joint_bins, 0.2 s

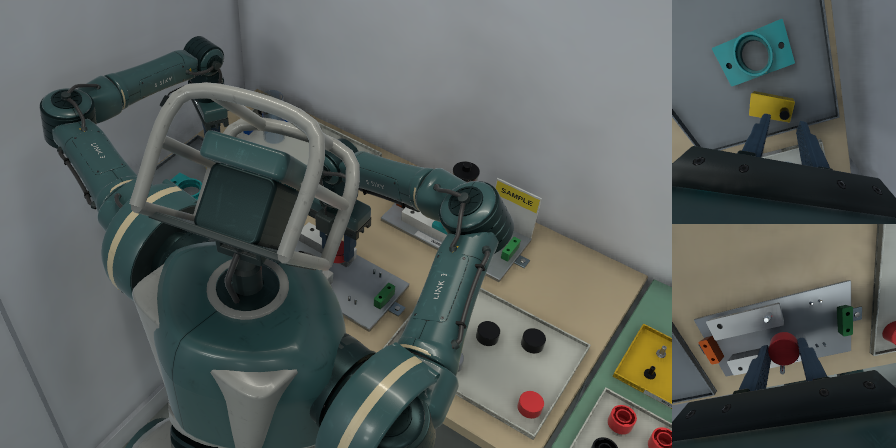R joints 107 -15 -109 79 -69 72 -98, 365 150 80, 0 -2 -100, 11 -99 2, 38. L joints 112 81 -119 84 -87 84 -22, 412 545 76, -1 2 -100, 41 91 1, 38. Torso joints 373. Base. Camera -383 -516 1192, 51 46 -72, 68 -74 1

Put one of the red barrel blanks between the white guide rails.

125 125 126 126 126 126 129 68 128 128 128 128 128 128 128 88 128 128 128 128
